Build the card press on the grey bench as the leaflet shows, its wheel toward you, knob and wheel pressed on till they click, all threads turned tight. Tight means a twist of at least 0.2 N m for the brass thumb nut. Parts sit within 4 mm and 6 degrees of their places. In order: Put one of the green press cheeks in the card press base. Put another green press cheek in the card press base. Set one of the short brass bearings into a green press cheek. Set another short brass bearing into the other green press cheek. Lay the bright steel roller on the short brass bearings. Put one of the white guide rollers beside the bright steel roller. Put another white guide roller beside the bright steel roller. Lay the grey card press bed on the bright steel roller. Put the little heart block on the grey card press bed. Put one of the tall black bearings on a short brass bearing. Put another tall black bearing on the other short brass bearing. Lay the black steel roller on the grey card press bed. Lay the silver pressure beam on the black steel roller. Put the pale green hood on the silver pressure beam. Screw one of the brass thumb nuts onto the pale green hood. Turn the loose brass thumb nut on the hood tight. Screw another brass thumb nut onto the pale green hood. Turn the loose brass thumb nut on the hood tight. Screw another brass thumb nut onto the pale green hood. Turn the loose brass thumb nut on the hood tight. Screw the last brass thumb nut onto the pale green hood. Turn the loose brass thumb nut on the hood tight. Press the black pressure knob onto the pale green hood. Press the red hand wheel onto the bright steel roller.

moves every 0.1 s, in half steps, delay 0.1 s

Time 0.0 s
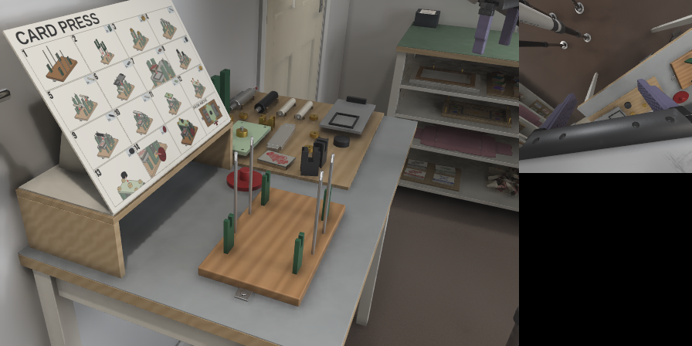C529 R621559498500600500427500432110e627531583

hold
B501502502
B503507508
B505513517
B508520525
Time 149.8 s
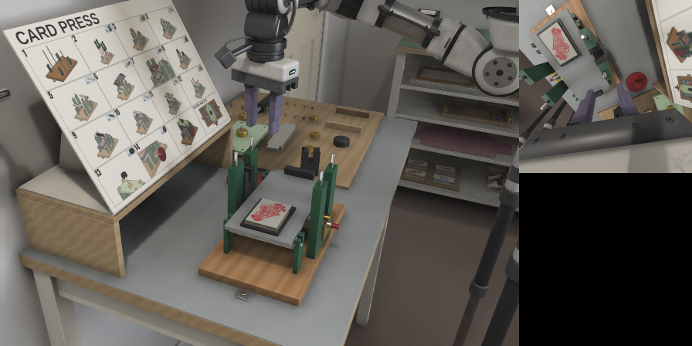C529 R507590456500600500424500566039e551540536

R537536557500536500500
R537536557501536498500
R538534555501536498500
R540534556500536500500
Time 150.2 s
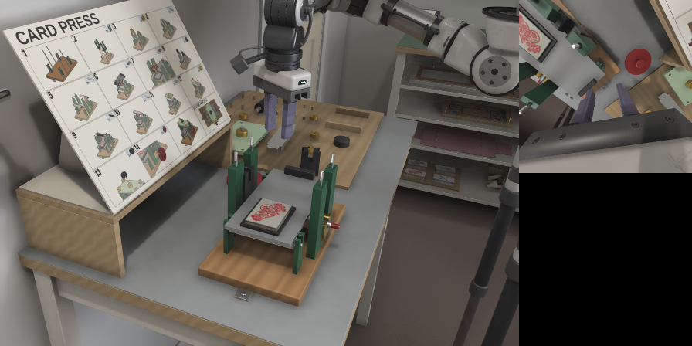C529 R515597468501600500444500583039e559541548

R537532557500536500500
R536532557501534498500
R534532554501534498500
R535530552500532500500
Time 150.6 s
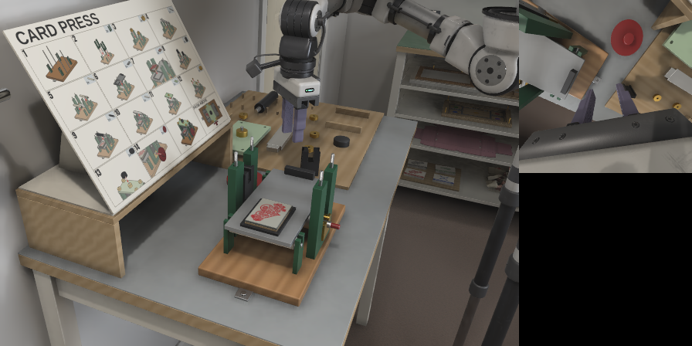C529 R523604480501600500467500594039e568542559

R534528550500532500500e545512543
R532528549500530500500
R532530549501530498500
R532530549501530498500
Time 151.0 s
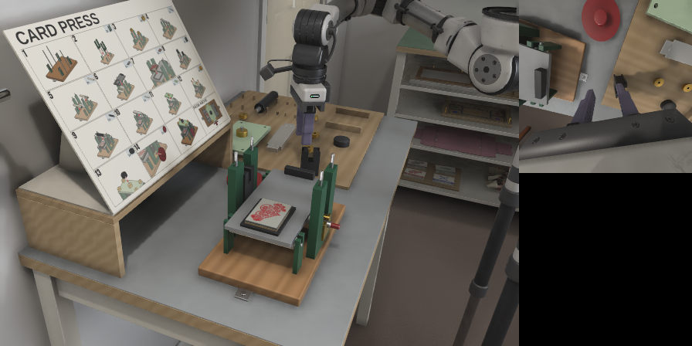C529 R530610490501600500489500599039e578544568

R531526546500530500500
R519516530500518500500
R507506511500506500500
hold
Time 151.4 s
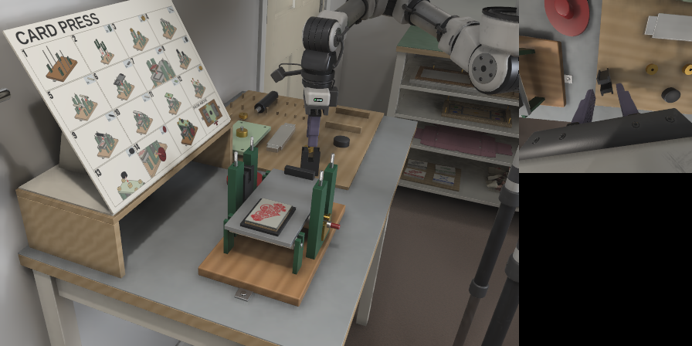C529 R534614497501600499503501600039e585545572

hold
hold
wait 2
R503520499
R503538499500498500500
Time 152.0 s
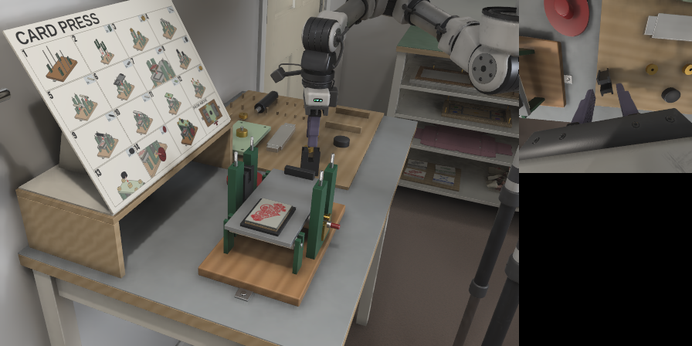C529 R534614497501600500503500600039e585545572

R501546498
R500542500
R500534500
R500526500
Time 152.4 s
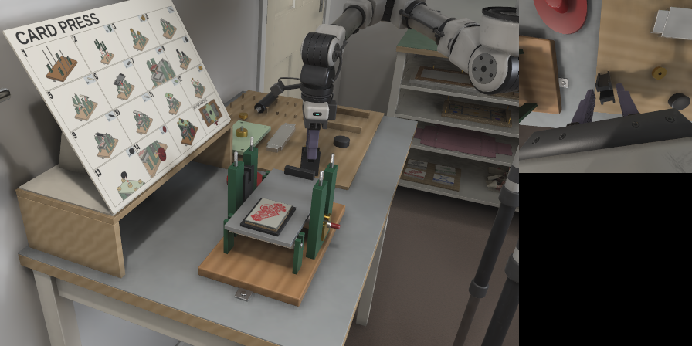C529 R534623497501600500502500600039e583549572

hold
R501504498
hold
R500500500500500500472
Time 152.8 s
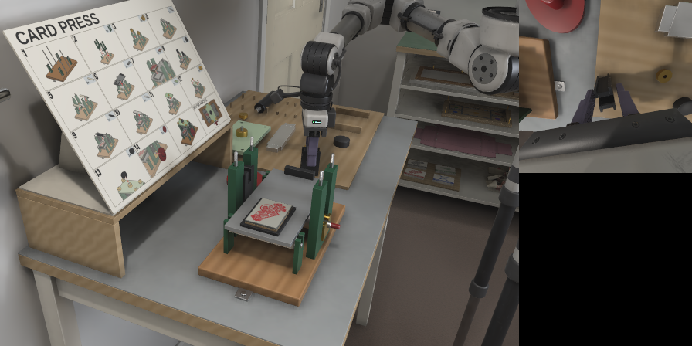C529 R534625496501600500502500600039e583550572

hold
hold
hold
hold
hold
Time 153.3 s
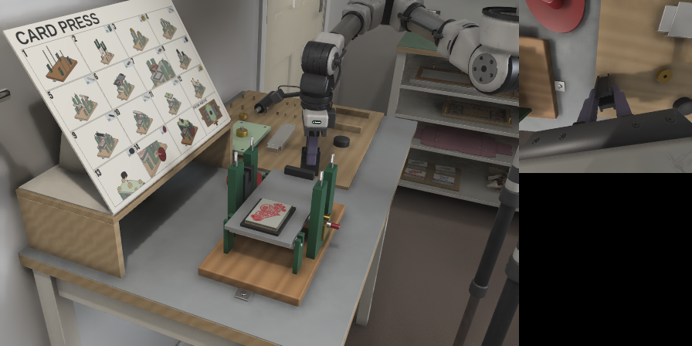C529 R534625496501600500502500600025e583550572

hold
hold
R500482500
R499460497
R494434485500492500500
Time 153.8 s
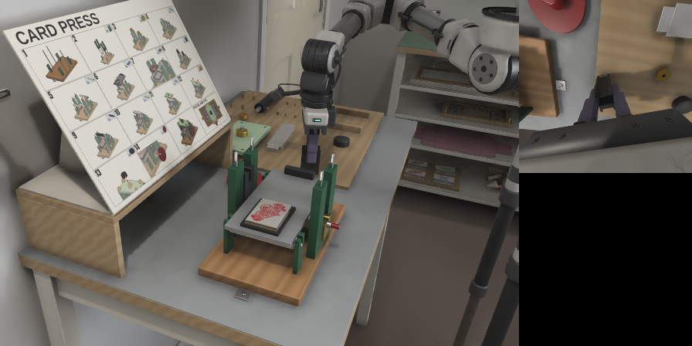C529 R534622496501600499502501600025e583548572

R488420468500484500500
R480428447500474500500
R474444434500468500500
R472456427500464500500
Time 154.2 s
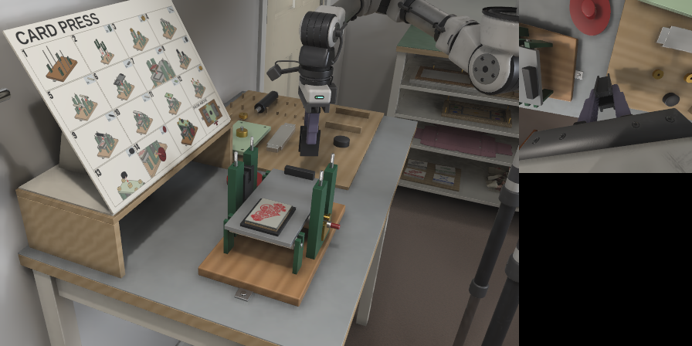C529 R530607486501600500485501599025e576542565

R472458427500464500500
R475458426500462500500
R479458425500462500500e445496443
R485458425500464500500
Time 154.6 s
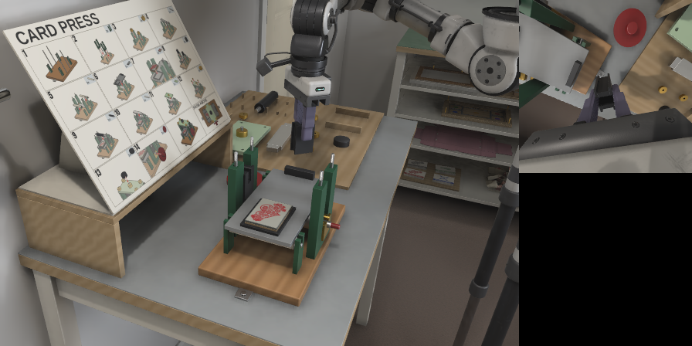C529 R525598471501600500459500591025e564540553

R491458427500464500500
R497458427500464500500
R502458427499464502500
R509458425500464500500
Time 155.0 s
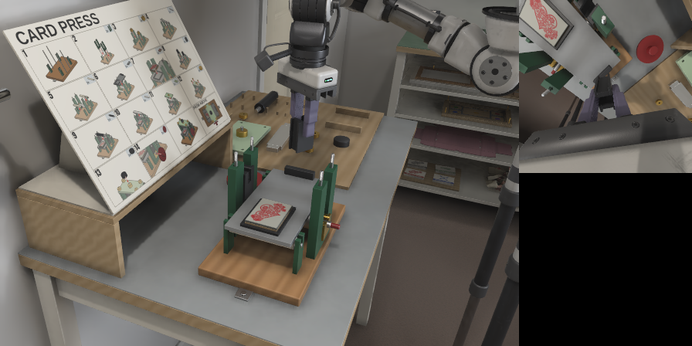C529 R525590456501600501437500577025e555537541

R513456424498464499500
R517458426498464499500
R521458425500464500500
R523460426500464500500
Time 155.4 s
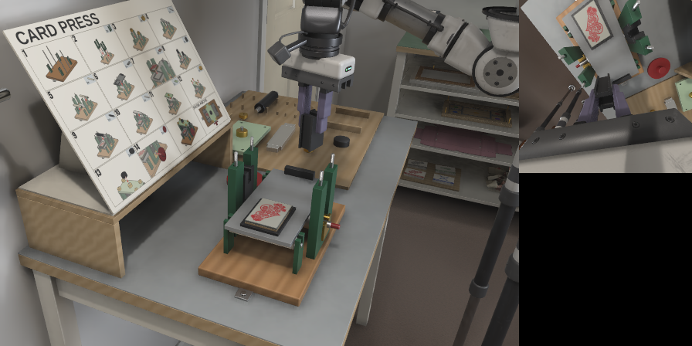C529 R528581440501600500419501558025e550534527

R523468427500464500500
R519498443500472500500
R514528460499482502500
R506546481498490499500
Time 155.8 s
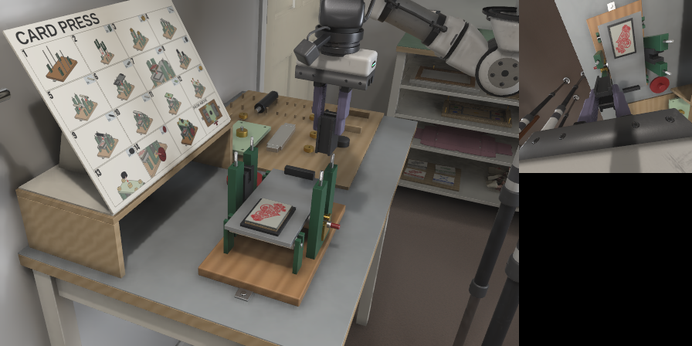C529 R532580428501600501408500540025e546533517

R502544494498496499500
R500528500
hold
hold
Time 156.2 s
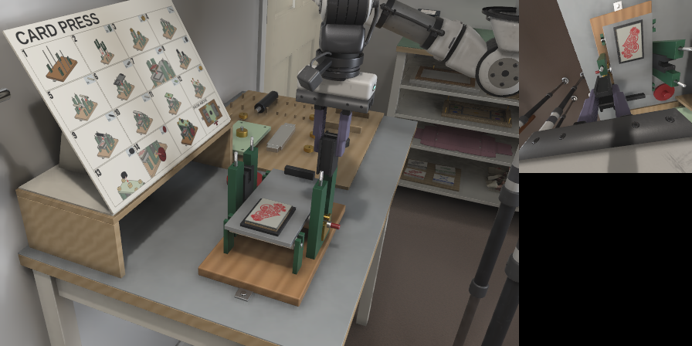C529 R532586427501600500408501539025e545536517

R500500500
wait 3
R500504500
R499508502
R499512502
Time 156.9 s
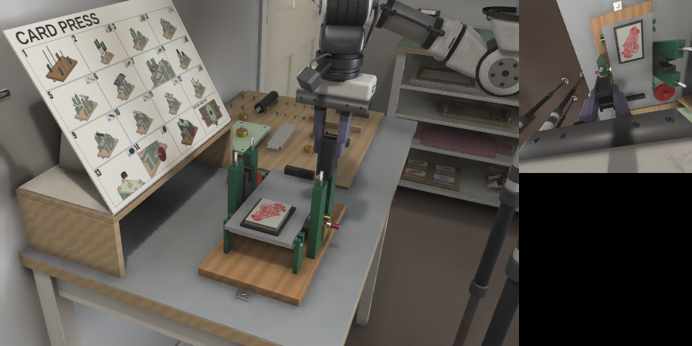C529 R532587427501600500408501539025e545537517

R500512500
R500512500
R500512500
hold
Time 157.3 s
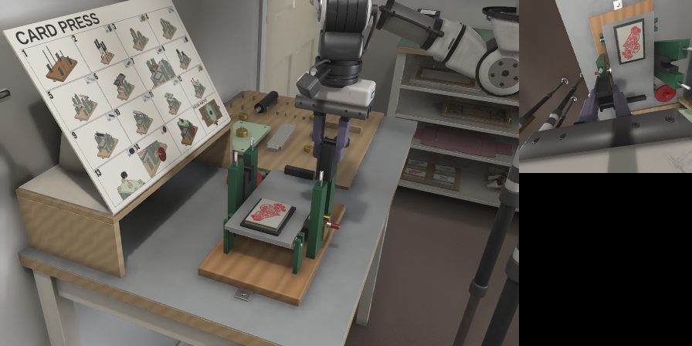C529 R532588427500600500408501539025e545538517

hold
R500508500
R500506500
R497504501
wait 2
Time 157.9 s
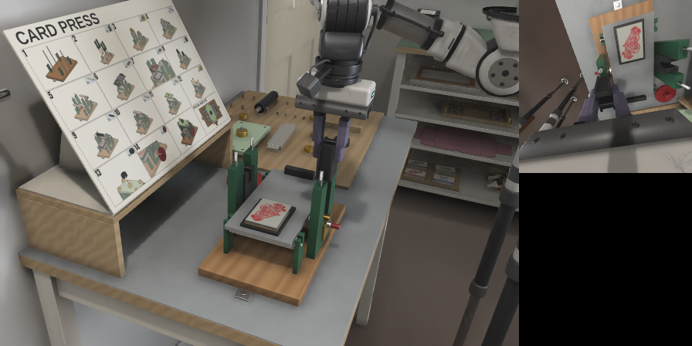C529 R532588427501600500408501539025e545538517

R498504499
R499504497
hold
R501504498
R503504499
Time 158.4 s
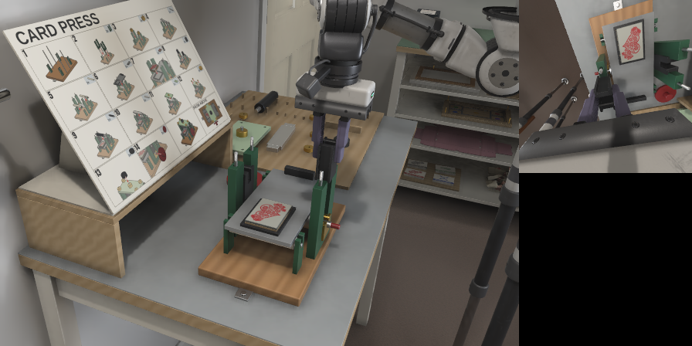C529 R532588427501600500408501539025e545538517

R504504499
R504504501500500500500
hold
R501504504
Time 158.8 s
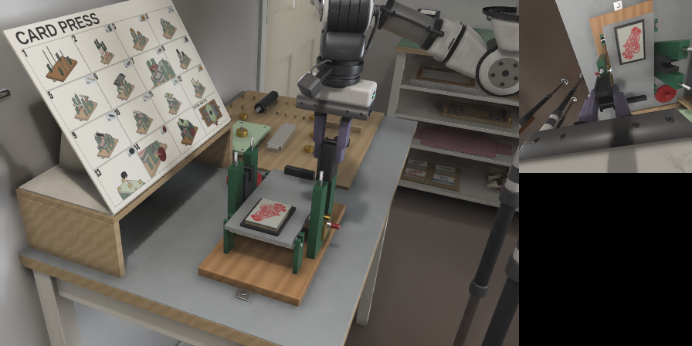C529 R533588427500600499408500539025e545537517

hold
R500504506
R499504504
R497504503
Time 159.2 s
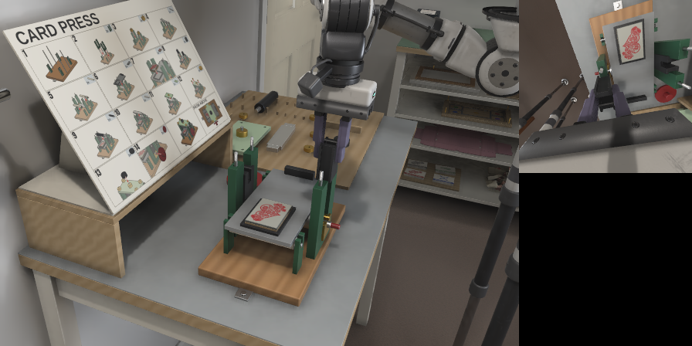C529 R533589427500600499408500539025e545538518

R496500501
hold
R499500497
R501502498
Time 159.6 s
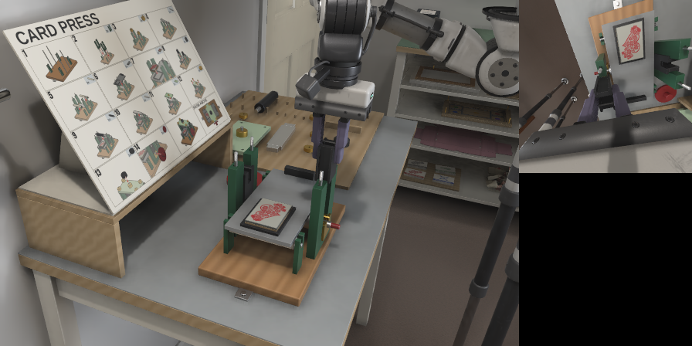C529 R532589427501600500408501539025e545538517

hold
hold
hold
R500528500
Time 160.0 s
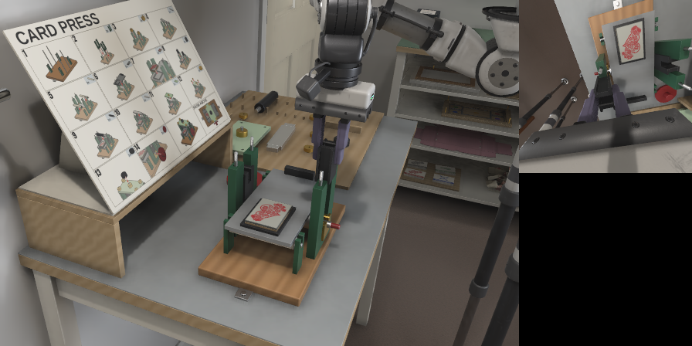C529 R532589427501600500408501539025e545538517

R500554500
R500568500
R500564500
R500554500
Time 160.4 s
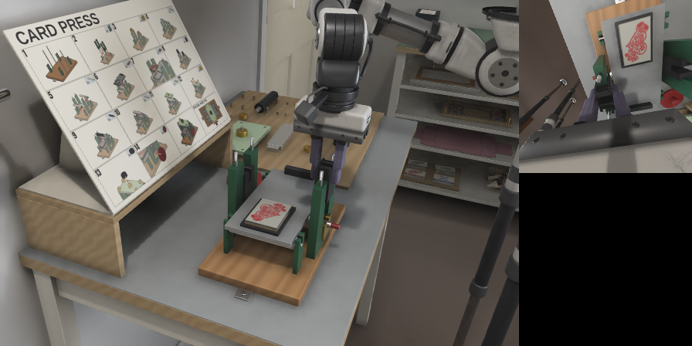C529 R532602427501600500408501539025e543543518

R500542500
R500532500
R500524500
R500514500
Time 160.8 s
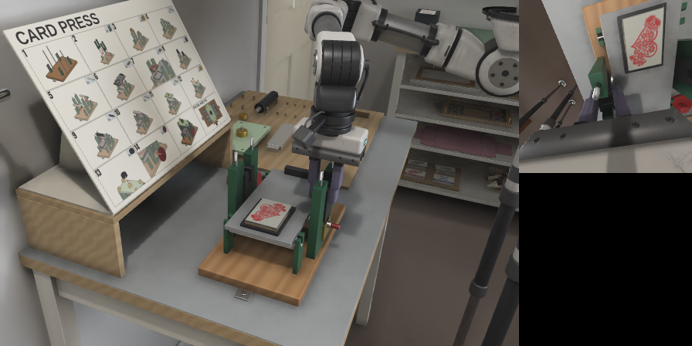C529 R532609427501600500408500539025e543547518

hold
hold
R500502500500500500514
hold
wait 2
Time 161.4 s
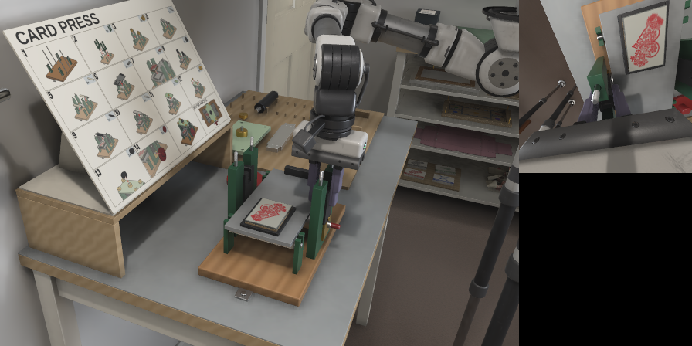C529 R533610427500600500408500539037e542547518

hold
hold
R500488500
R500468500
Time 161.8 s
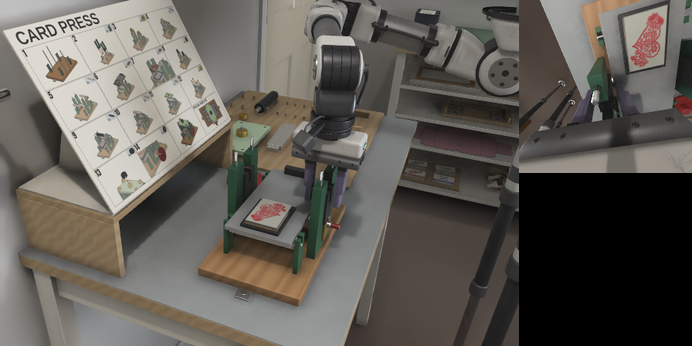C529 R533609427500600500408500539039e543547518

R500440500e506478502
R502412501e509466499
R499402516
R495408540
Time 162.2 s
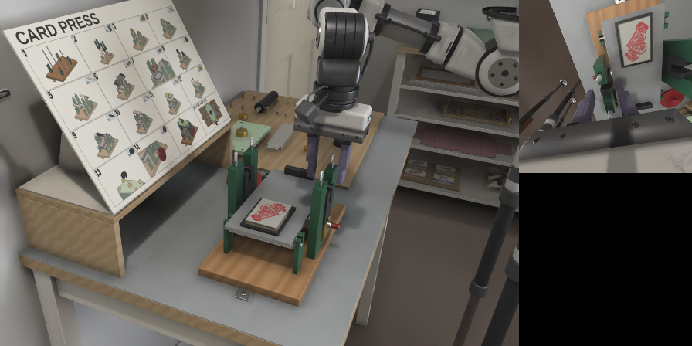C529 R532593428500600500408500539039e545540519

R491436569
R490476592
R487508606500500500503
R486522609
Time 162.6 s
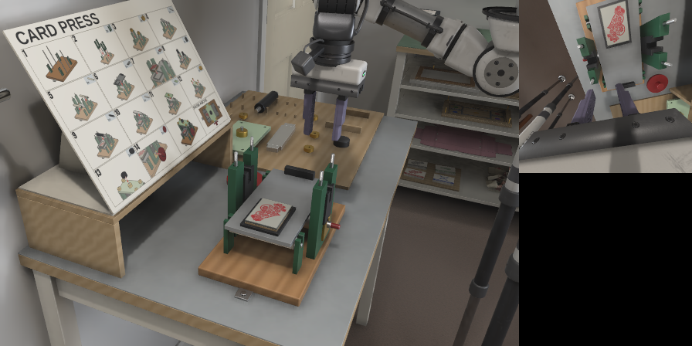C529 R530585446500600499408500539039e551538534

R488524610
R488526608
R488526608503498499500
R487526606
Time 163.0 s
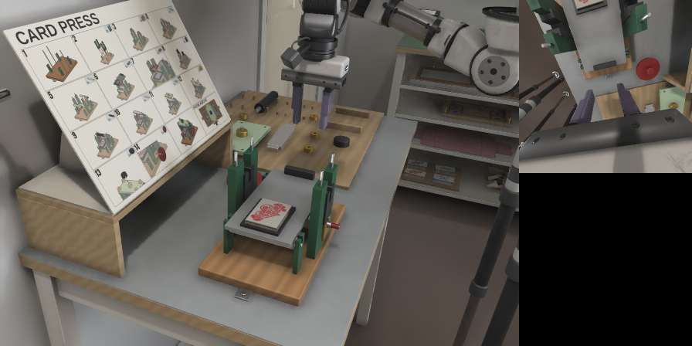C529 R527591469500600500408500538042e562543553

R488524604
R488524602500500500503e557532562
R489522600e557530555
R488522597e555528549
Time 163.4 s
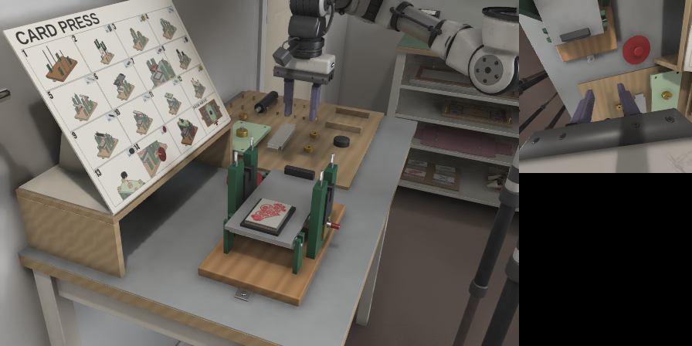C529 R524596490500600499407500538042e574550566

R488522595
R489522594
R489520589
R489520587
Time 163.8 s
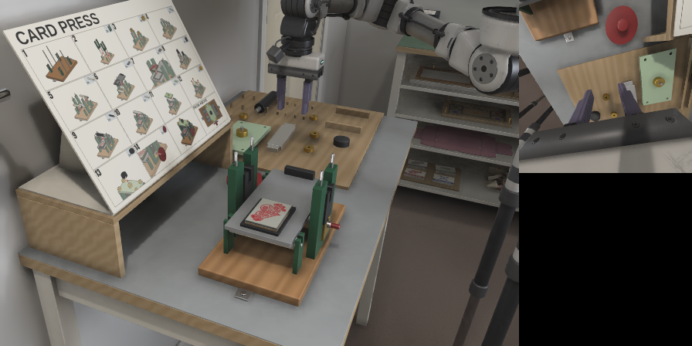C529 R522600510500600499407500538045e585554574

R490520585
R490518583
R489518581
R490518579
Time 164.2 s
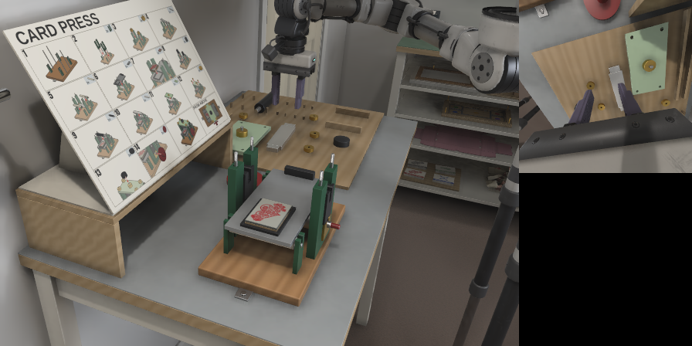C529 R520604527500600499407501538045e594558579

R490518579
R491516575
R492516573
R490516573
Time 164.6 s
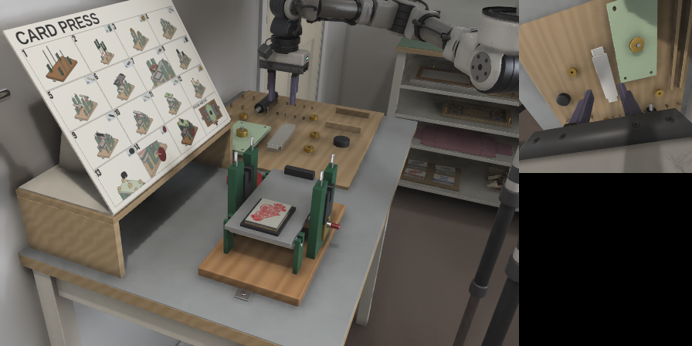C529 R517608543500600500407500538045e600560581

R491516571
R491516569500498500500
R491516569
R492516567
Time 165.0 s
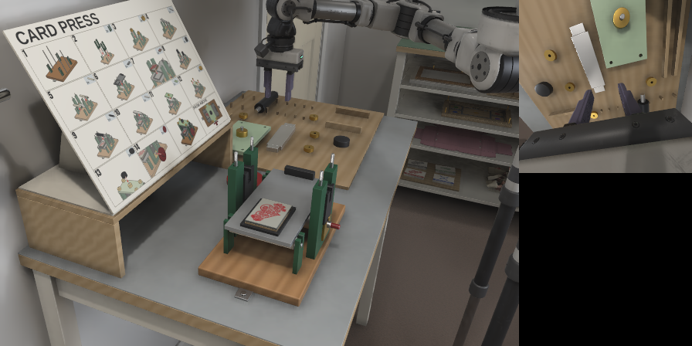C529 R515611558501600499407501537045e603562582

R492514567
R490514566
R489516568e502514501
R492516567
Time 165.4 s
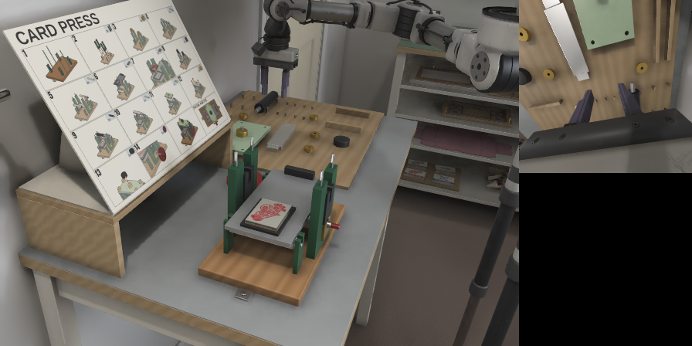C529 R513614572500600499407501537045e604564583

R492516567
R491514569
R492514567
R492514567
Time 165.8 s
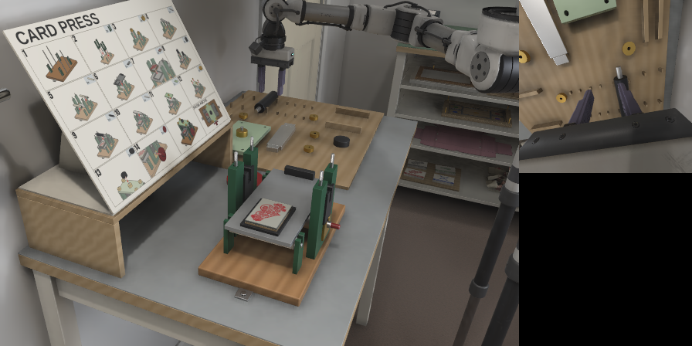C529 R512618586501600499407501537045e602565582

R490516566
R489516568
R493512552
R497506527
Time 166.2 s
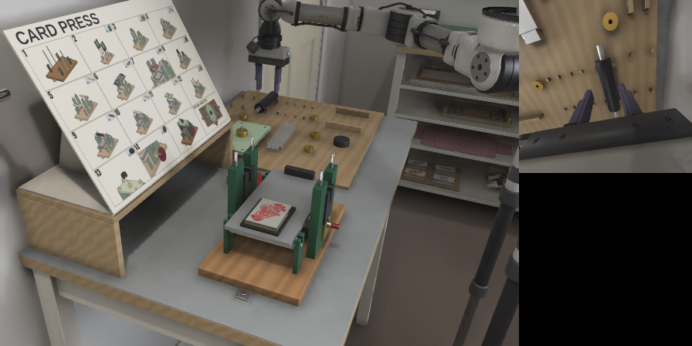C529 R510621599501600499407501537045e599566581

hold
hold
hold
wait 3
R500518500
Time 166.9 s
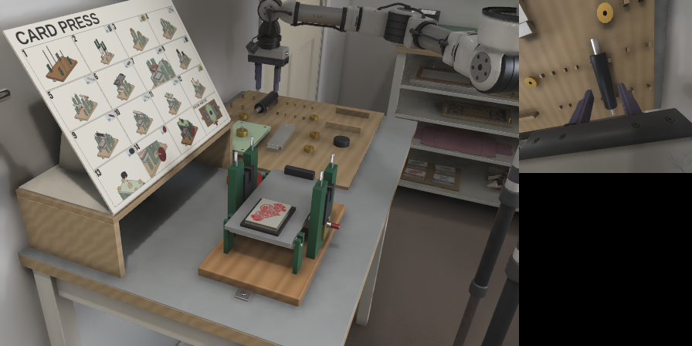C529 R510621600501600500407501537045e599566581

R501538503
R501548503
R499542502
R500534500
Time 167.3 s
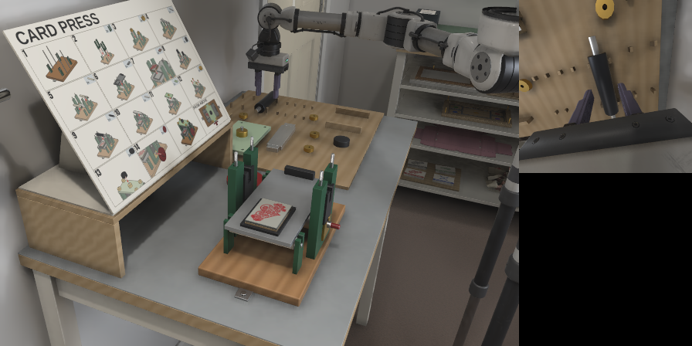C529 R510628600501600499407501537045e599570581

R500526500
R500514500
hold
hold
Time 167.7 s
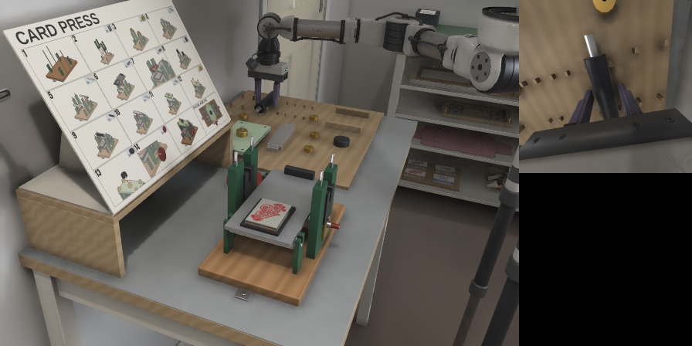C529 R510633600501600500407501537045e599572581

R501500498500500500473
hold
hold
hold
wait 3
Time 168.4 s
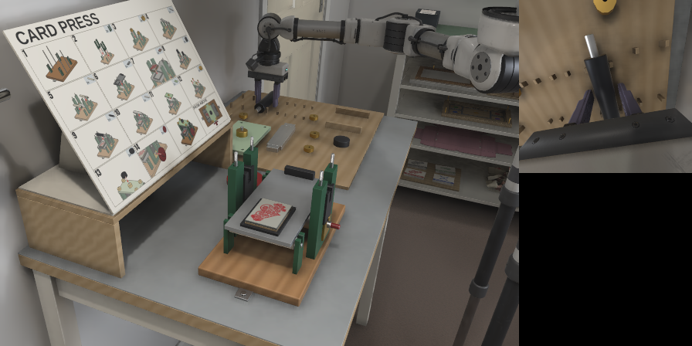C529 R510633600501600500407501537032e599572581

hold
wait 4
R500478500
R499456496
R496428473502494501500
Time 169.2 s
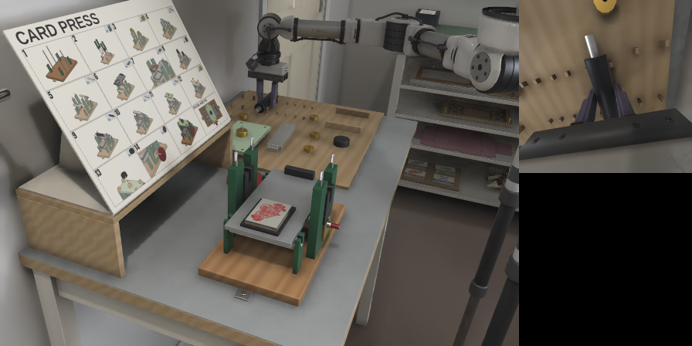C529 R510631600501600499407501537032e599570581

R493414447502486501500
R491428416500478500500
R486454398500472500500e492486497
R487470390500470500500
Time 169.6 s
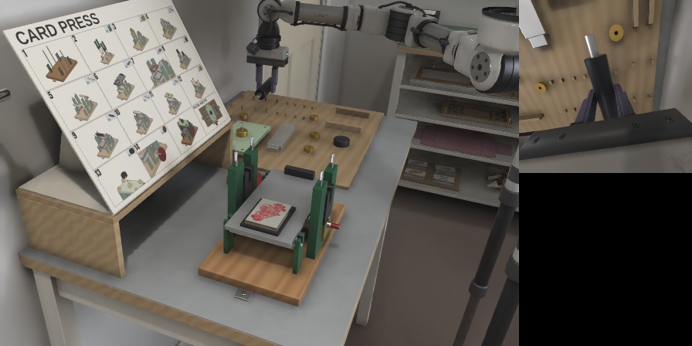C529 R508617587501600500404501526032e599564581

R486470387498470499500
R488468388498470499500
R486468387500470500500
R487470390500470500500
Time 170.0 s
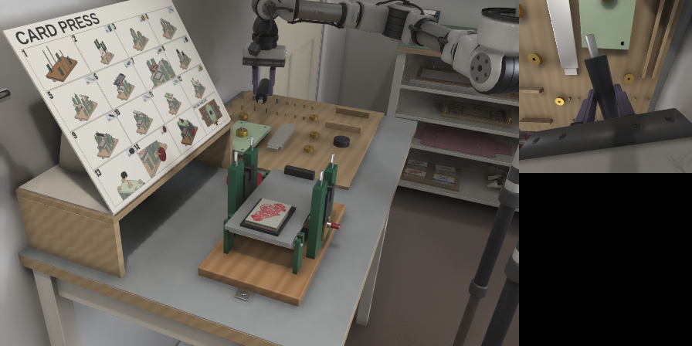C529 R506612564501600500400501504032e594562579

R488468388500470500500
R491468389500470500500
R494470388498470499500
R496470389498470499500
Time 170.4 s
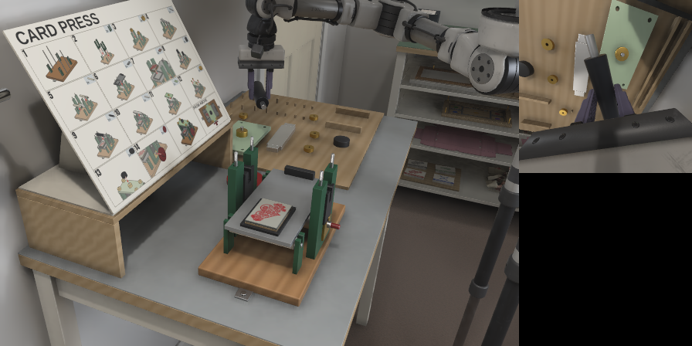C529 R504607541501600500402501483032e586558575

R496468389500470500500
R500468390499470502500e450492468
R502470389500472500500e450494466
R504470389498472499500e450486462
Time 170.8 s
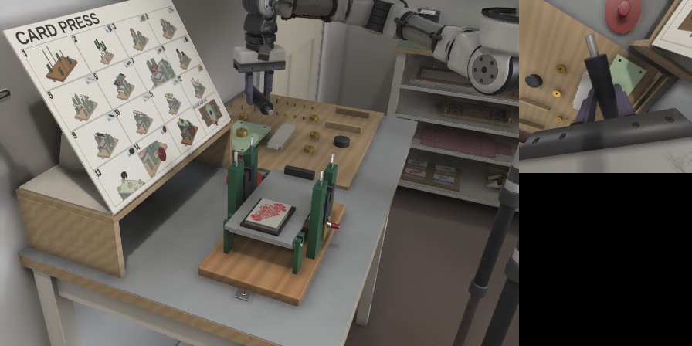C529 R503601518500600500408500462032e576556569

R507468388500470500500e452466456
R510468389500470500500e457452453
R512468390500470500500e456456449
R512468390500470500500e455470447
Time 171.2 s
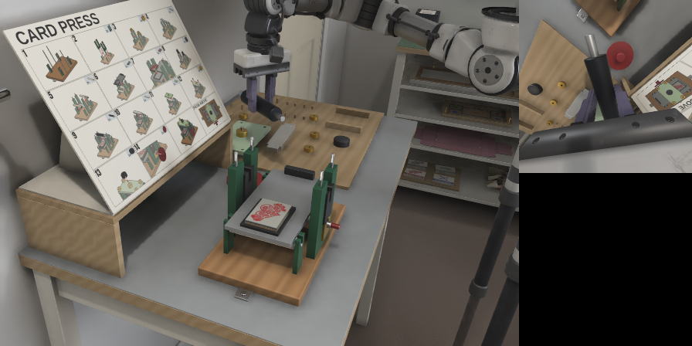C529 R505596494501600501418501443032e566549559

R515470389499470502500
R517470389498470499500
R518468392498470499500
R518468392500472500500
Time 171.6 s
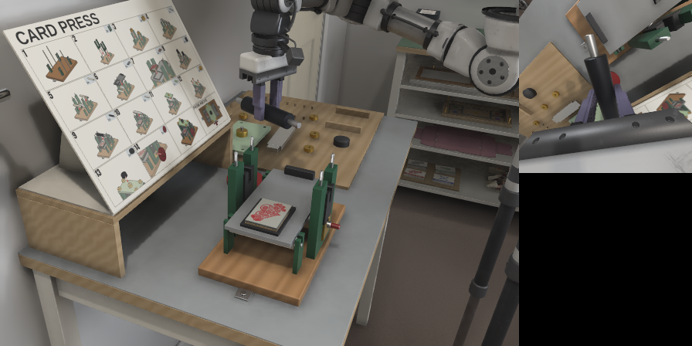C529 R508590471501600500432501426032e556545545

R521468391500472500500
R521470391500470500500
R519474395499470502500
R517494407499474502500
